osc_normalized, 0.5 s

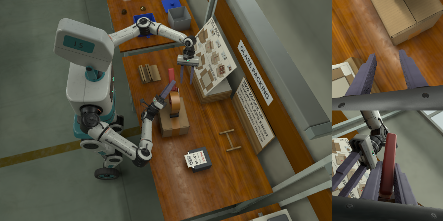R 485 48 1140, 58 62 52, 9 -69 72, 22. L 579 122 1035, -3 -47 -88, -98 18 -7, 47. Base. Camera 349 -847 2454, 6 47 -88, 100 -4 5

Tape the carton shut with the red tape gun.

[-0.044, 0.318, -0.138, -0.223, -0.038, -0.003, 1.00, 0.000, 0.000, 0.000, 0.000, 0.000, 0.000, 0.27, 0.000, 0.000, 0.000]
